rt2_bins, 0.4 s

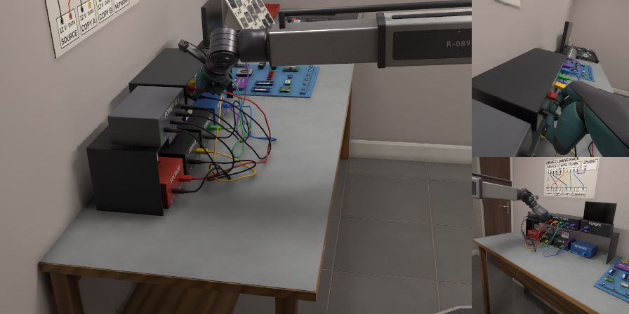R 842 98 190, 47 12 -87, 20 -98 -3, 0, tips 18 38 104, 19 57 105, 7 32 69, -8 28 63, -17 31 56. Base. Camera 124 1388 777, 38 -80 -46, -91 -41 -4

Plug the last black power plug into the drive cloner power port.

0 130 130 130 130 119 128 255 128 128 128 128 128 128 128 128 128 128 128 128 128 128 128 128 128 128
